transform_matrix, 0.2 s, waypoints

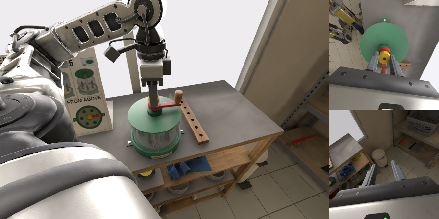R 461 -376 240, 72 39 -57, 47 -88 -1, 42. L 297 310 186, 0 0 -100, 64 76 0, 30. Base. Head 46 42. Camera 98 60 426, 52 54 -67, 72 -69 0
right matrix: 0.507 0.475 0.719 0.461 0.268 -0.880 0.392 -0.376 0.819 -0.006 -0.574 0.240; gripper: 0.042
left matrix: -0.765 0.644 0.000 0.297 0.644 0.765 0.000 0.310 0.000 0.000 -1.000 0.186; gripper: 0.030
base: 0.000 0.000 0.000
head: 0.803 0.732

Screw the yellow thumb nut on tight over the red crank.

right matrix: 0.508 0.475 0.719 0.461 0.268 -0.880 0.392 -0.376 0.819 -0.006 -0.574 0.239
left matrix: -0.766 0.643 0.000 0.298 0.643 0.766 0.006 0.310 0.004 0.005 -1.000 0.185; gripper: 0.020
head: 0.801 0.733
